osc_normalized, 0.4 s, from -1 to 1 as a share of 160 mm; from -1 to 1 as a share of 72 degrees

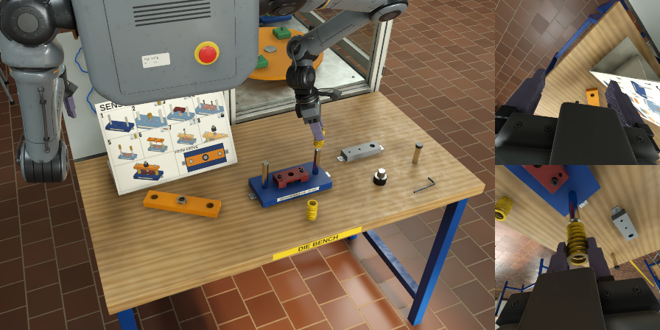R 229 -466 196, -14 -31 -94, 91 -42 1, 31. L 380 300 293, 0 0 -100, 63 -77 0, 94. Base. Camera -938 119 1144, 73 -22 -64, -29 -96 0

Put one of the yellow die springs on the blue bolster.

[-0.002, -0.003, -0.188, 0.000, -0.006, 0.000, 0.97, 0.000, 0.000, 0.000, 0.000, 0.000, 0.000, -1.00, 0.000, 0.000, 0.000]
